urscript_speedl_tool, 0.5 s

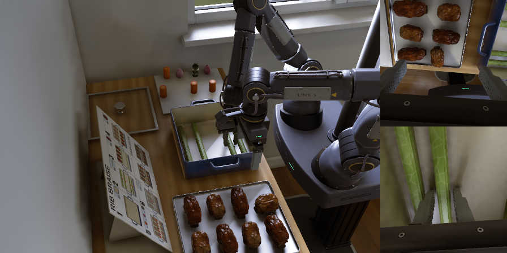R 152 1064 1048, 0 100 0, -98 0 -21, 27. L 161 804 761, 0 100 0, -22 0 98, 110. Base. Camera 1946, 0 68 73, 100 0 0

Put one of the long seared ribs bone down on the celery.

speedl(in_tool([-0.002, 0.000, -0.134, 0.00, 0.00, 0.00]), a=5) # right
rq_move(191) # right
speedl(in_tool([0.079, 0.005, 0.101, 0.00, -0.01, 0.64]), a=5) # left
rq_move(95) # left
set_base([0.000, 0.000, 0.000])
